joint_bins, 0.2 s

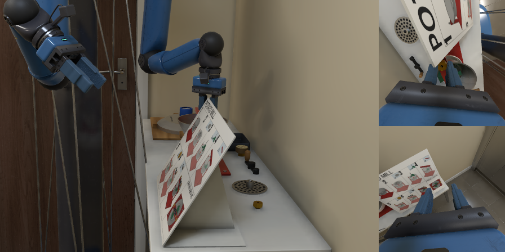R joints 44 -9 139 47 -102 133, 411 -315 363, 70 33 -64, 42 -91 0, 47. L joints -7 -16 128 0 -112 117, 319 183 198, 0 0 -100, -94 -33 0, 23. Torso joints 830. Base. Camera 1234 -898 537, -65 71 -26, 73 68 4

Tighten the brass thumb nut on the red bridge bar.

128 128 128 128 128 128 127 127 128 128 128 128 43 36 128 128 128 128
